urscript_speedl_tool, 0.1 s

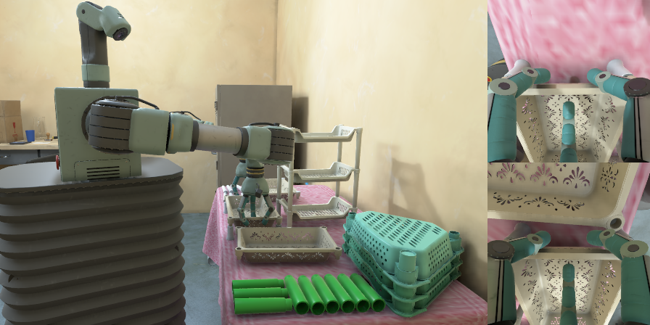R 39 393 1111, 0 100 0, -91 0 41, 53, tips 0 -35 147, 30 17 147, -29 17 146. L 13 393 1386, 0 100 0, 82 0 58, 53, tips 0 35 146, 30 -17 147, -30 -17 146. Base. Camera 459, 0 17 98, 100 -1 0

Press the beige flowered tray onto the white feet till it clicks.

speedl(in_tool([0.001, -0.004, -0.042, 0.00, 0.00, 0.00]), a=5) # right
rq_move(160) # right
set_thumb([0.000, 0.000, 0.000]) # right
set_index([0.000, 0.000, 0.000]) # right
set_middle([0.000, 0.000, 0.000]) # right
speedl(in_tool([0.003, -0.001, -0.041, 0.00, 0.00, 0.00]), a=5) # left
rq_move(160) # left
set_thumb([0.000, 0.000, 0.000]) # left
set_index([0.000, 0.000, 0.000]) # left
set_middle([0.000, 0.000, 0.000]) # left
set_base([0.000, 0.000, 0.00])
